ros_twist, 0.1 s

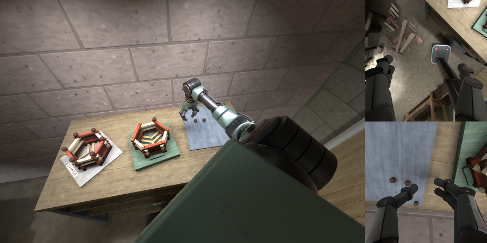R 496 -498 1025, 6 -2 -100, 40 92 1, 32, tips 0 -25 145, 12 24 146, -12 24 147. L 380 352 1441, 0 0 -100, 0 -100 0, 126, tips 0 75 145, 12 -74 147, -12 -74 147. Base. Head -45 50. Camera 108 -55 1682, 45 -45 -77, -71 -71 0

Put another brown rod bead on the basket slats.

right_twist: {linear: {x: -0.172, y: -0.199, z: -0.068}, angular: {x: -0.02, y: -0.08, z: 0.31}}
right_gripper: {position: 0.032}
right_thumb: {thumb_x: 0.000, thumb_y: 0.000, thumb_z: 0.000}
right_index: {index_x: 0.000, index_y: 0.000, index_z: 0.000}
right_middle: {middle_x: 0.000, middle_y: 0.000, middle_z: 0.000}
left_twist: {linear: {x: 0.000, y: -0.004, z: 0.001}, angular: {x: 0.00, y: 0.00, z: 0.00}}
left_gripper: {position: 0.126}
left_thumb: {thumb_x: 0.000, thumb_y: 0.000, thumb_z: 0.000}
left_index: {index_x: 0.000, index_y: 0.000, index_z: 0.000}
left_middle: {middle_x: 0.000, middle_y: 0.000, middle_z: 0.000}
cmd_vel: {linear: {x: 0.000, y: 0.000}, angular: {z: 0.00}}
head: {pan: 0.00, tilt: 0.00}
